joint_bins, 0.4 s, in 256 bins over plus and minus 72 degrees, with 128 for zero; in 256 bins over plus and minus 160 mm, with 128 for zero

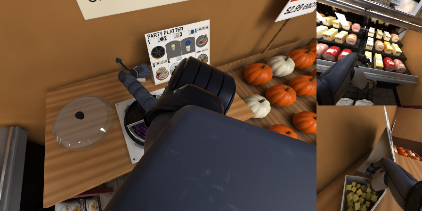R joints 13 13 26 73 -55 -75 114, 425 -643 888, 23 -52 -82, -59 -75 31, 11, tips 16 34 124, 24 60 125, 6 60 125, -10 40 66, -21 39 60. L joints -14 63 -9 128 0 -61 136, 498 372 1046, 70 -33 -64, -42 -91 0, 52, tips 15 -13 124, 24 -80 125, 6 -80 125, -10 -40 66, -22 -39 60. Torso joints 833. Base. Head -68 58. Camera 76 -63 1530, 20 -49 -85, -92 -38 0

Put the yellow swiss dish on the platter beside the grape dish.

128 126 135 137 148 128 121 34 127 128 129 128 128 128 128 128 128 128 128 128 128 128 128 128 128 128 128 128 128 128 138 128 128 128 128 128 128 128 128 128 128 128 128 128 128 128 128 128 128 128 128 128
